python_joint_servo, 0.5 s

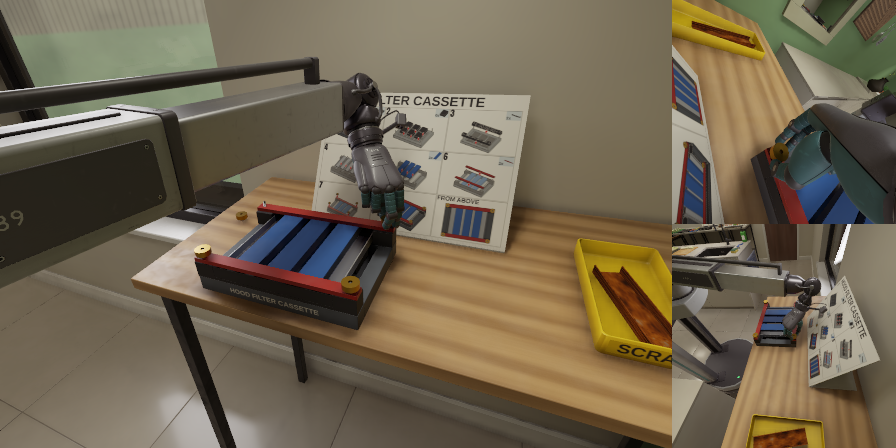R joints 26 87 283 -29 -110 127, 639 -396 85, 1 -2 -100, -92 -39 -1, 20, tips 15 30 122, 24 66 123, 6 64 123, -8 28 64, -17 31 56. Torso joints 710. Base. Camera 35 -387 425, 86 13 -50, 11 -99 -6
arm.servo_j([0.456, 1.513, 0.283, -0.511, -1.911, 2.222])
arm.gripper.move(0.020)
arm.move_thumb(0.015, 0.030, 0.122)
arm.move_index(0.024, 0.066, 0.123)
arm.move_middle(0.006, 0.064, 0.123)
arm.move_ring(-0.008, 0.028, 0.064)
arm.move_little(-0.017, 0.031, 0.056)
torso.move(0.710)
base.move(0.000, 0.000, 0.000)

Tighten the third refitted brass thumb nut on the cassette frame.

arm.servo_j([0.434, 1.507, 0.208, -0.649, -1.528, 1.640])
arm.gripper.move(0.025)
arm.move_thumb(0.015, 0.027, 0.122)
arm.move_index(0.024, 0.069, 0.123)
arm.move_middle(0.006, 0.068, 0.123)
arm.move_little(-0.017, 0.031, 0.057)
